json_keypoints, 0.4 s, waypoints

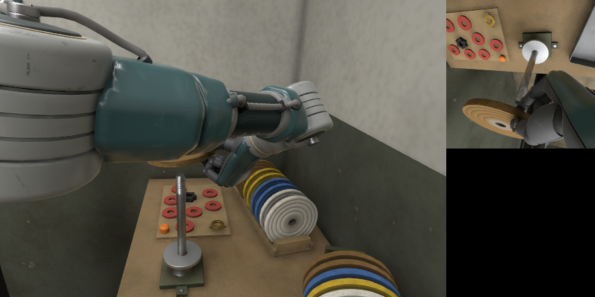R 370 -256 316, -37 93 -6, 2 -6 -100, 0, tips 14 37 124, 16 58 125, 7 45 63, -10 42 56, -22 42 51. Base. Camera 135 -717 527, 48 80 -36, 86 -50 4
{"arm": {"points": [414.2, -367.3, 323.6, 369.8, -255.4, 326.2, 370.2, -256.6, 306.2], "thumb": [14.2, 37.4, 124.1], "index": [15.8, 58.1, 124.9], "middle": [6.6, 45.1, 62.8], "ring": [-10.0, 42.2, 56.1], "little": [-21.8, 41.6, 50.7]}, "base": [0.0, 0.0, 0.000]}

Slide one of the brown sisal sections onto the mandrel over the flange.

{"arm": {"points": [392.8, -386.9, 310.2, 354.7, -273.2, 321.8, 354.5, -273.0, 301.7], "thumb": [18.0, 60.9, 113.8], "index": [20.7, 34.4, 114.1], "middle": [6.5, 45.2, 62.7], "ring": [-10.4, 41.7, 56.8], "little": [-21.2, 41.1, 51.0]}}
